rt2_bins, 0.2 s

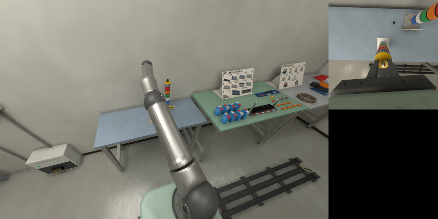R 745 41 1067, 0 0 -100, 12 -99 0, 27. Base. Camera 12 128 1589, 70 -20 -69, -27 -96 0

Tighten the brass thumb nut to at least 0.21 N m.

0 128 127 128 128 128 127 163 128 128 128
